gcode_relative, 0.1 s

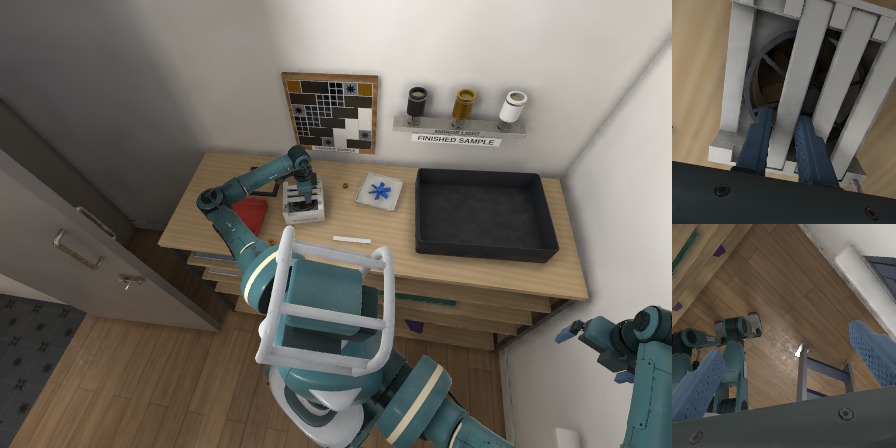R 362 -441 283, 0 0 -100, 0 -100 0, 110. L 385 460 85, 0 0 -100, 69 73 0, 22. Base. Camera -67 -175 1055, 37 41 -84, 66 -75 -7

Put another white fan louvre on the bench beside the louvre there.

T2 G91 G1 X0.0 Y0.0 Z0.0 A0.0 B0.0 C0.0 S0.0
